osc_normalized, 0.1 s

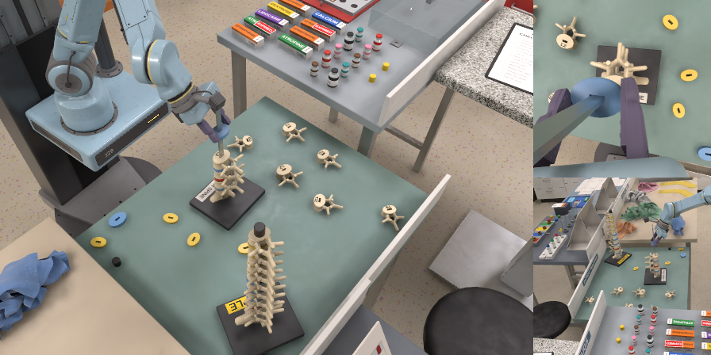R 590 -19 252, 57 15 -81, 26 -97 0, 44. Base. Camera 1070 -514 967, -35 51 -78, 81 59 2

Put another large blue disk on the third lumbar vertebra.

[0.001, 0.000, -0.111, 0.000, 0.000, 0.000, 0.03, 0.000, 0.000, 0.000]
